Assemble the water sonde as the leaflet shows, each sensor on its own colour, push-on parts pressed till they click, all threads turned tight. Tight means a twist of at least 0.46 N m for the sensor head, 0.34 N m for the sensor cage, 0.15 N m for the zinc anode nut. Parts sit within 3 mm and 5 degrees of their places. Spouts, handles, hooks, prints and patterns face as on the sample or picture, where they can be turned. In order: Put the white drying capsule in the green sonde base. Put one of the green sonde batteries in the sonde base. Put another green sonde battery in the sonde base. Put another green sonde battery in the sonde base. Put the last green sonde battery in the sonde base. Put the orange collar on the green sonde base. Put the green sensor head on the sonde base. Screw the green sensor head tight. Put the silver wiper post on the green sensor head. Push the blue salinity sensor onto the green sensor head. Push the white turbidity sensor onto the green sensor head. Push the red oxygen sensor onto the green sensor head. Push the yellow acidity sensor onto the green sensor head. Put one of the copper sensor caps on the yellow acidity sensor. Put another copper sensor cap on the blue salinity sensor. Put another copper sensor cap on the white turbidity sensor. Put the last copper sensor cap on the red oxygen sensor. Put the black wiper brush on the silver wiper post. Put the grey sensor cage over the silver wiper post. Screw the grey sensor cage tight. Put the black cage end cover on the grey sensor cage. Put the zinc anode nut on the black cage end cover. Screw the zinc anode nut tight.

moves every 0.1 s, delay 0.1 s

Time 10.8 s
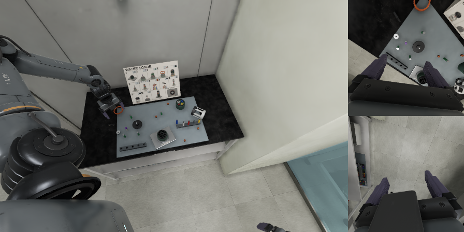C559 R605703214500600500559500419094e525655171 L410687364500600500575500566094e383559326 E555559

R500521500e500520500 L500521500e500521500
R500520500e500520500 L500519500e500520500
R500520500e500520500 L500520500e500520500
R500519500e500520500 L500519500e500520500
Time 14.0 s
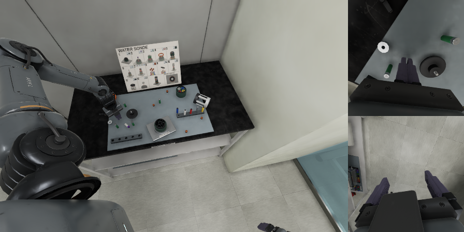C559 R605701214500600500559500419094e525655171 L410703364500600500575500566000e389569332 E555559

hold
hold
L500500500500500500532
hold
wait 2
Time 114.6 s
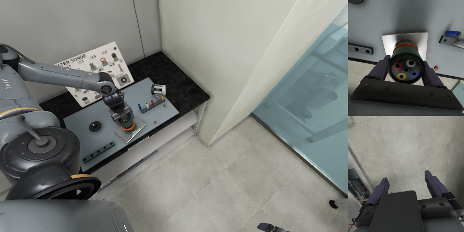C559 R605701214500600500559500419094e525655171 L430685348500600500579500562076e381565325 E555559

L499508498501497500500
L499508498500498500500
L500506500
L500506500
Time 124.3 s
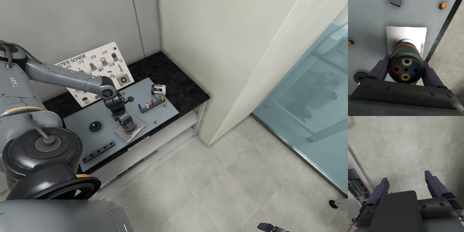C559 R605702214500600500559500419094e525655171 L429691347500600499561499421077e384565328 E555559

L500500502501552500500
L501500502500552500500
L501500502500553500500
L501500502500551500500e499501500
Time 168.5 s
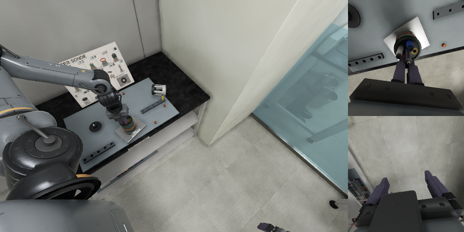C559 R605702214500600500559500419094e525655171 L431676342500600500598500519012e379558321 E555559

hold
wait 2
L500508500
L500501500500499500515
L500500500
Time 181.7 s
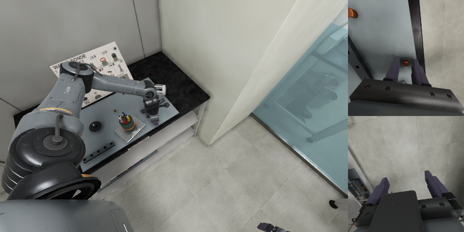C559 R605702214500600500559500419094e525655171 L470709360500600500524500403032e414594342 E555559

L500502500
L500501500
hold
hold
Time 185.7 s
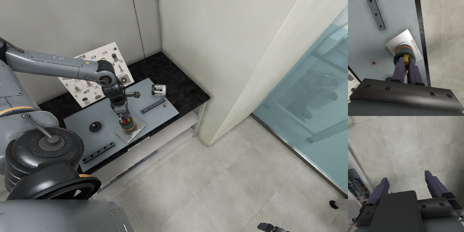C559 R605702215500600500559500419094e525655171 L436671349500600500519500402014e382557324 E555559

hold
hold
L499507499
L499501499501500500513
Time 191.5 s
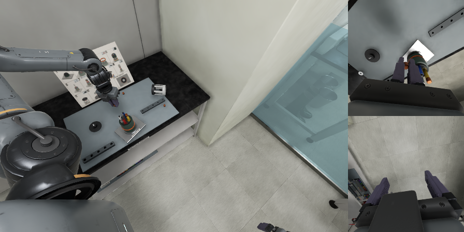C559 R605702214500600500559500419094e525655171 L418667363500600501599500488014e377557319 E555559

L523488479499481499500
L522493480499483500500
L515504486499488500500e502508504
L507513494500493500500
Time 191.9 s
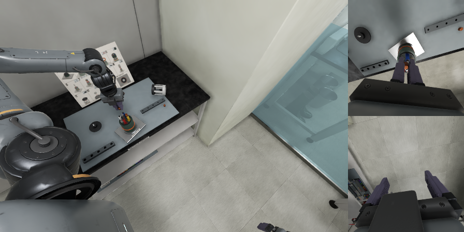C559 R605702214500600500559500419094e525655171 L427663355500600500599500515014e376556317 E555559

L501510498
L500504499
hold
hold
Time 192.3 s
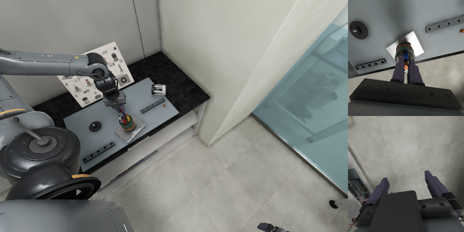C559 R605702214500600500559500419094e525655171 L428666354500600500598500519014e376558319 E555559

L500504501
L501508501500499500500
L501508500
L500506500
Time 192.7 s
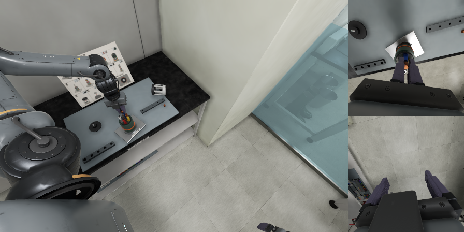C559 R605702214500600500559500419094e525655171 L429668354500600500598500519014e377559319 E555559

L499505500
L500504500
hold
L500501500
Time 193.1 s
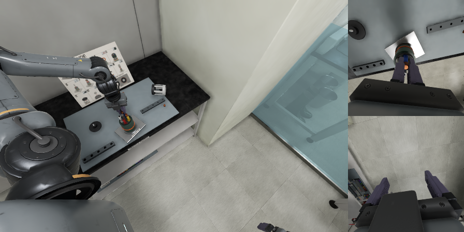C559 R605702214500600500559500419094e525655171 L429670354500600500598500519014e378559320 E555559

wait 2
L500502500
L500505500
L500510500
L500514500
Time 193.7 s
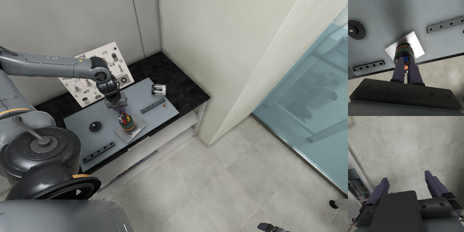C559 R605702214500600500559500419094e525655171 L429671354500600500598500519014e378559320 E555559

L500515500
hold
hold
hold
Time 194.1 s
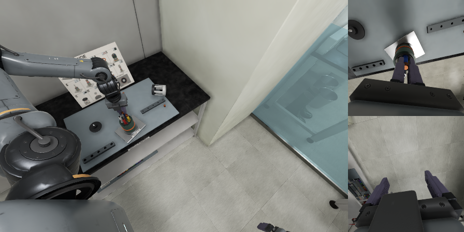C559 R604702214500600500559500419094e525655171 L429671354500600499598500519014e378560321 E555559

L500507500
L500501500501499500512
L500500500
hold
hold
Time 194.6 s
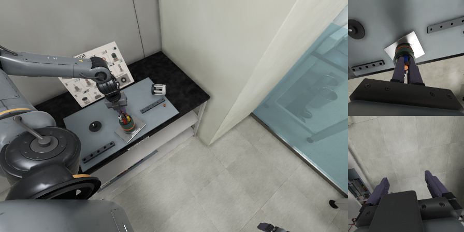C559 R605701214500600500559500419094e525655171 L428671354500600500598500520014e378559321 E555559

hold
L500499500
L500497500
L500488500
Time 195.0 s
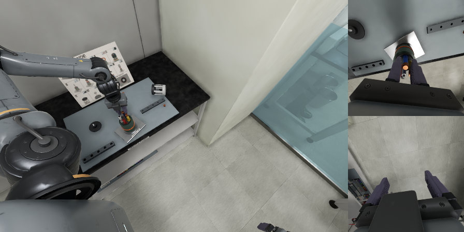C559 R605701214500600500559500419094e525655171 L429671354500600500598500520026e378559321 E555559

L502478502
L512475509500498500500
L524479518500495500506
L534492525500493500500
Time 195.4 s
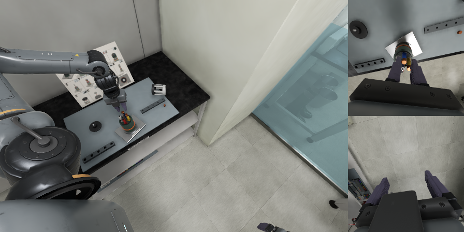C559 R604702214500600500559500419094e525655171 L431663356500600500598500521026e377558320 E555559

L538505528500493500500
L539512528500493500500
L538516528500493500500
L537519527500493500500
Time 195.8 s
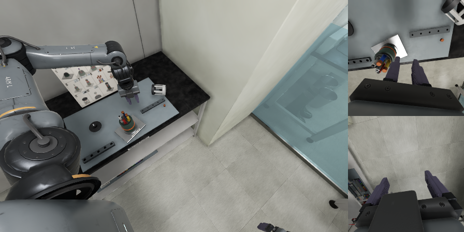C559 R605702214500600500559500419094e525655171 L447663368501600500595499532032e389567332 E555559

L536521526500493500500
L535524526500493500500
L533527525501493500500
L532529524501493500500e542520513
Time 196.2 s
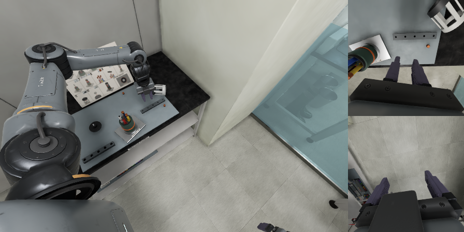C559 R605702214500600500559500419094e525655171 L463673380501600499591500542032e406579342 E555559

L530531522501494500500
L528534521501494500500
L523539518500493500500
L517538513500494500500
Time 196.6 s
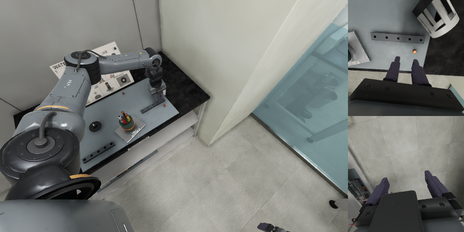C559 R605701214500600500559500419094e525655171 L477689391501600499585500552032e430591346 E555559

L511533508501495500500
L505526505501496500500
L501519502501497500500
L500510501
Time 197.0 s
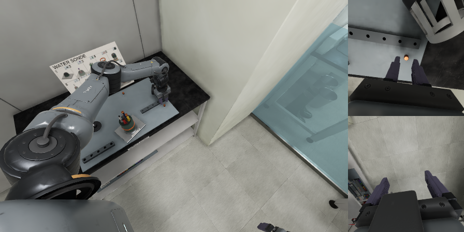C559 R605701214500600500559500419094e525655171 L482701394500600499582500558032e439597345 E555559

hold
hold
hold
L500509500
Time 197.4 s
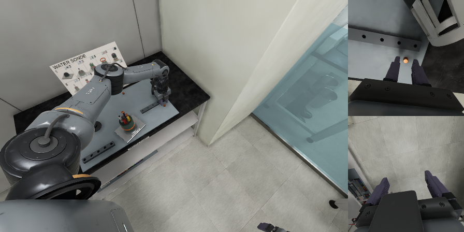C559 R605701214500600500559500419094e525655171 L482704394501600500581499559032e440598345 E555559

L500517500
L500516500
L501511501500500500468
L500506501
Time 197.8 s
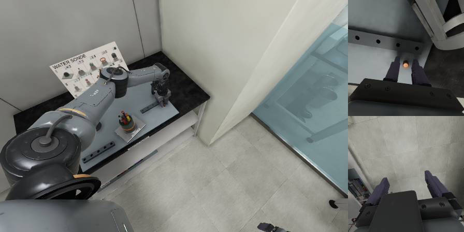C559 R605701214500600500559500419094e525655171 L482709394501600500581500559032e443601344 E555559

L500503500
hold
hold
L500500500
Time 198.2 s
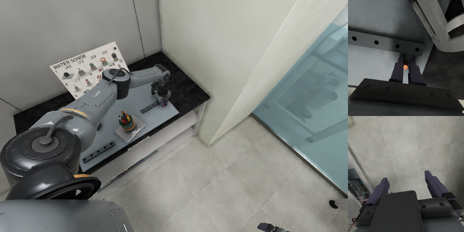C559 R605701214500600500559500419094e525655171 L482711394500600500581500559014e445603343 E555559

hold
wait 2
L499486499500497500500
L498471498500493500500
L491460495500488500500
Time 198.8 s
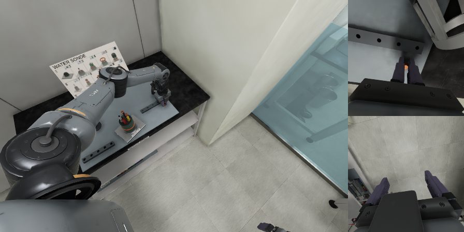C560 R605701214500600500559500419094e525655171 L482706394500600500579499562014e443601344 E555559

L485455489499484500500
L479455483499483500500
L475459479499483500500
L470463476499482500500
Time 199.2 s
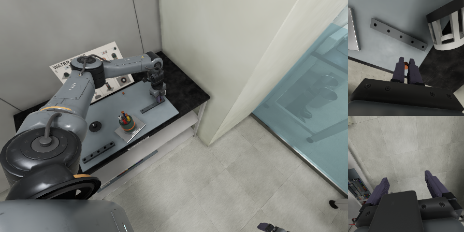C559 R605701214500600500559500419094e525655171 L473685387500600501560499580014e419588345 E555559

L467467474499482500500
L466470472499482500500
L465473471499482500500
L463475470499482500500
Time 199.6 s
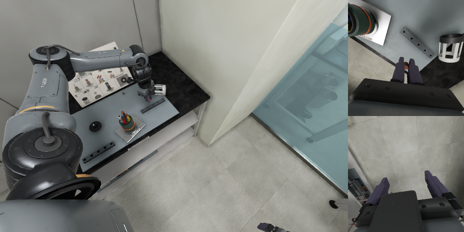C559 R605701214500600500559500419094e525655171 L460672377500600501538499592014e404579341 E555559

L462478469499482500500
L461482468499482500500e465469474
L460484468499482500500e466471470
L460487467499483499500
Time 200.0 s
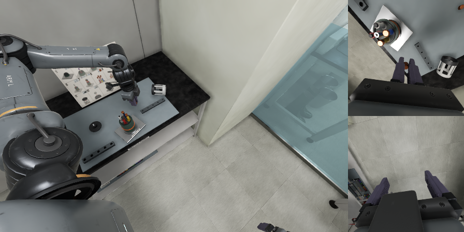C559 R605701214500600500559500419094e525655171 L441662361500600501508499600014e384561327 E555559

L460491468499483500500
L464499471499484500500
L471507477500487500500
L483514486500491500500
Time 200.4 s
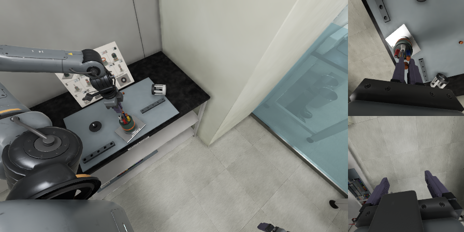C559 R605701214500600500559500419094e525655171 L426661349500600500486500599014e376552316 E555559

L494516495
L499510500500499500500
hold
L500501500
